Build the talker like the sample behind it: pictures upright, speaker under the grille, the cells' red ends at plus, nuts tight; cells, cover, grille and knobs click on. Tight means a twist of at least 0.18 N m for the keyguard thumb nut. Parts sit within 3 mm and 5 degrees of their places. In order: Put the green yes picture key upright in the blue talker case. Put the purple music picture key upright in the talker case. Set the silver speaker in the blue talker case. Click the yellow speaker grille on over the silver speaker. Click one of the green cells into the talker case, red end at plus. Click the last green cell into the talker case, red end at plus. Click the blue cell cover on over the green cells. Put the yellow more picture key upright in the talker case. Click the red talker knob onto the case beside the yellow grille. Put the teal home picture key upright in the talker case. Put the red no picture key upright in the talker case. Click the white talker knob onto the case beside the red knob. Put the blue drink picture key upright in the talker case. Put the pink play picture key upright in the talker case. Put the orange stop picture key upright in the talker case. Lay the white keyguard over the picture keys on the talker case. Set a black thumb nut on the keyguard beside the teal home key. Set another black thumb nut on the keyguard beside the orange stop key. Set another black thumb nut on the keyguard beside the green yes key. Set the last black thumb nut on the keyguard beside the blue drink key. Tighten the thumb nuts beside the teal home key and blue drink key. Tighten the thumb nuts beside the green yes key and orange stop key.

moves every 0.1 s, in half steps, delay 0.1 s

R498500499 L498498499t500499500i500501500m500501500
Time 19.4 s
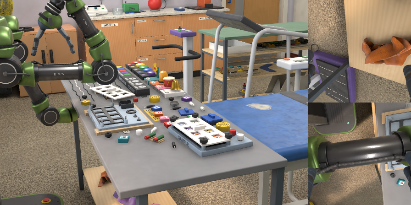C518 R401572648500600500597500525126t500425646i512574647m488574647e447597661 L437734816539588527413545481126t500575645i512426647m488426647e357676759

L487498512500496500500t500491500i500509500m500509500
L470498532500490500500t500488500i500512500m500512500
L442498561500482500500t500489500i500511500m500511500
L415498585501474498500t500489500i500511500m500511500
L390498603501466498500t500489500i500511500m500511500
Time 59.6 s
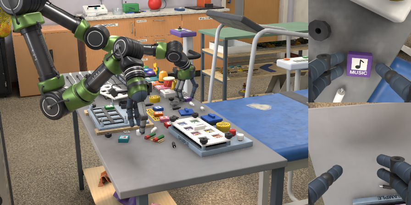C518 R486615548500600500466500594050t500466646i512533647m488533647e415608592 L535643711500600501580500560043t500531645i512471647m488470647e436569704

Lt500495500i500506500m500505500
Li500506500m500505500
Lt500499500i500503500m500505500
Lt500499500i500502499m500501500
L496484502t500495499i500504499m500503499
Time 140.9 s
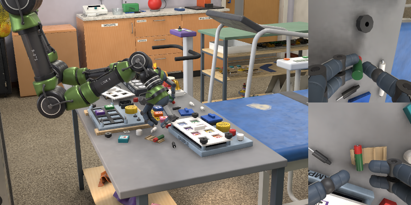C518 R502634593500600499423500564024t500478630i512520630m488520631e408610603 L516639696554583513581445520004t500511644i512490646m488491646e387607702

hold
hold
L497500500
L497502500
hold
L499502502
L499500502
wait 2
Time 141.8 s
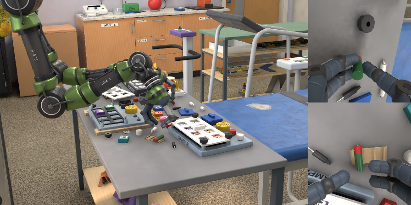C518 R502634593500600499423500564024t500478630i512520630m488520631e408610603 L516639696554583513581444520004t500511644i512490646m488491646e387607702

Lt500497500m500503499
L497496500t500499500i500501500m500501500
Lt500501500i500499500m500499500
L493496499t500502499i500498500m500498500
L490498499499500502500t500503500i500496500m500497500
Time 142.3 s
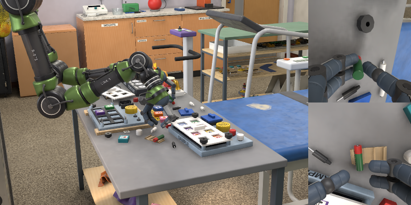C518 R502634593500600499423500564024t500478630i512520630m488520631e408610603 L516639696554583513581445520006t500512645i512490647m488489647e387607702

L489498498t500504500i500495500m500496500
L489500498500500503500t500512501i500485500m500485500
L486502498i500488500m500487500
L486502498500500503500m500491500
L486500498i500497500
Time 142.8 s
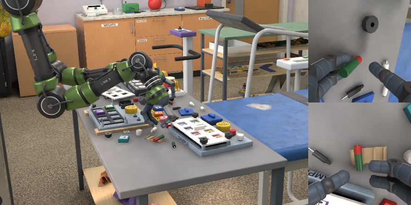C518 R501634593500600499423500564024t500478630i512520630m488520631e408610603 L514639696553584513582446520027t500522645i512478647m488478647e385607702

L484500497499500502500
L483502498499500502500t500501500
L483502498
L484502497
L487500497
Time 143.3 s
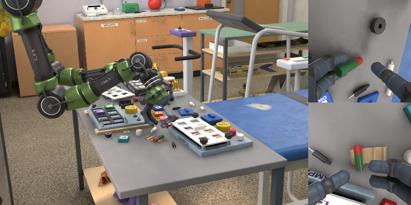C518 R501634593500600499423500564024t500478630i512520630m488520631e408610603 L511640695551585513582447520034t500526646i512475647m488475647e383608702

L489498498
L489498498
L489498498
L489500498
L490500499
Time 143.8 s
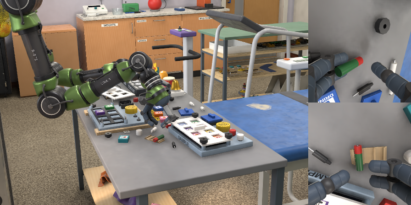C518 R502634593500600499423500564024t500478630i512520630m488520631e408610603 L509640695551585513582447520034t500526646i512475647m488475647e381609703

hold
hold
L497498500
hold
hold
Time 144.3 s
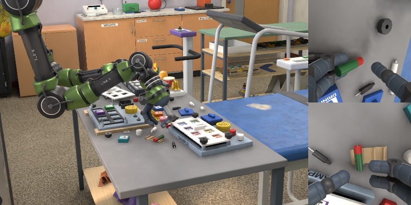C518 R502634593500600499423500564024t500478630i512520630m488520631e408610603 L507640695551585513582447520034t500526646i512475647m488475647e380609703

L506496502498500509500t500508500i500492500m500492500
L515494505496500517500t500516500i500484500m500484500
L524494505492500525500i500484500
L528496508491500529500i500490500
L529500509490500533500i500494500m500493500
L530502508490500536500i500496500
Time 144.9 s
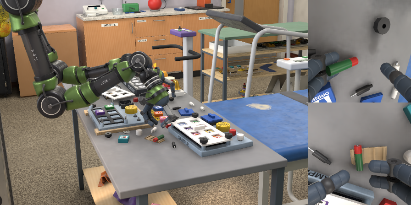C518 R501634593500600499423500564024t500478630i512520630m488520631e408610603 L511640695540591510589459522063t500541646i512461647m488461647e389606702

L529504506490500536500i500498500m500499500
L523504507490500536500i500501500
L517504504491502532500i500501500
L510504504492500528500
L502504501494500519500
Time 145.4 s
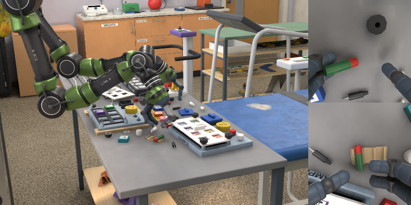C518 R502634593500600499423500564024t500478630i512520630m488520631e408610603 L517641696513599503596486524066t500542646i512458647m488458647e407598701

L496504499497500513500
L487502497
L483498496
L480498496
L480498496
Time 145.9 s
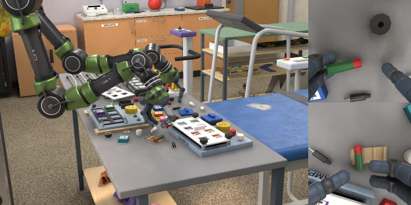C518 R502634593500600499423500564024t500478630i512520630m488520631e408610603 L516642696503600501597497524066t500542646i512458647m488458647e411595701

L480500496
L481498494
L483498496
L484500497
L489500498
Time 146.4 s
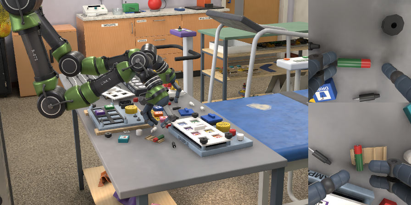C518 R502634593500600499423500564024t500478630i512520630m488520631e408610603 L512642695504600501597496524066t500542646i512458647m488458647e407597701

L493498499
hold
L497498500
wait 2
L497484500
L497470500
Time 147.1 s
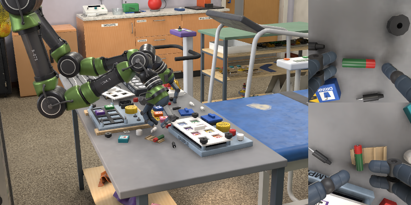C518 R502634593500600499423500564024t500478630i512520630m488520631e408610603 L510642694503600501597496524066t500542646i512458647m488458647e406598701

L497462500
L496468502
L499478502
hold
hold
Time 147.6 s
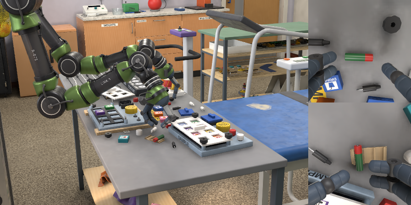C518 R501634593500600499423500564024t500478630i512520630m488520631e408610603 L510636694504600501597496524066t500542646i512458647m488458647e407598701

hold
hold
Lt500505501i500496501m500496501
Lt500516502i500485502m500485502
Lt500526501i500478501m500475501
Lt500526499i500473499m500474499
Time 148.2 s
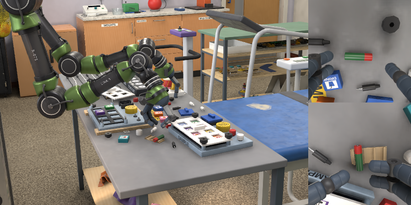C518 R502634593500600499423500564024t500478630i512520630m488520631e408610603 L510636694503600501597496524077t500548647i512453648m488453648e407597701

Lt500519498m500482498
Lt500509498m500491498
hold
hold
L497478500500496500500t500496500i500504500m500503500
L496460502500486500500t500488500i500512500m500512500
